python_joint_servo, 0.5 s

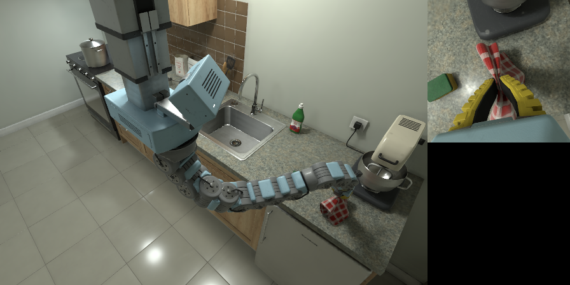R joints -11 23 -23 11 -2 -32 -36, 593 568 1019, 2 42 -91, 100 -4 1, 4. Torso joints 365. Base. Camera 674 -359 1982, -53 53 -66, 71 70 -1
arm.servo_j([-0.198, 0.394, -0.405, 0.192, -0.037, -0.565, -0.630])
arm.gripper.move(0.004)
torso.move(0.365)
base.move(0.000, 0.000, 0.000)

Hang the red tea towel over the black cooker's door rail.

arm.servo_j([-0.023, 0.439, -0.510, 0.185, 0.002, -0.600, -0.549])
